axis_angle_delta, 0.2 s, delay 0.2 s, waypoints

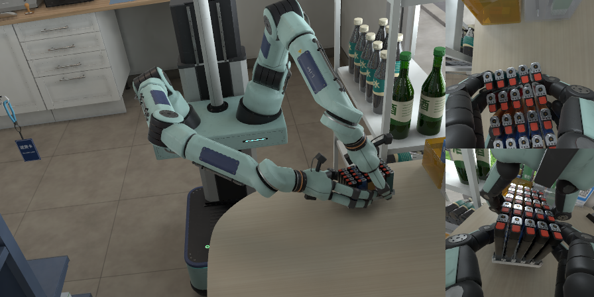R 627 395 910, -15 91 -38, 96 22 15, 80, tips 0 -48 176, 15 61 178, -15 47 179. L 618 457 913, -11 43 -90, 99 7 -8, 79, tips 0 48 177, 15 -61 178, -15 -48 179. Camera 1603 94 1772, -82 -5 -57, 3 99 -13

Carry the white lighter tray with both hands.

right position: -0.8 1.0 -3.0; rotation: 0.01 0.12 0.99 3.9; gripper: 6.5; thumb: 0.0 1.2 -0.2; index: 0.0 0.0 0.0; middle: 0.0 -1.6 -0.2
left position: -1.2 1.0 -3.0; rotation: -0.03 0.06 1.00 4.1; gripper: 6.4; thumb: 0.0 -0.9 -0.1; index: 0.0 -0.1 0.0; middle: 0.0 1.5 -0.1
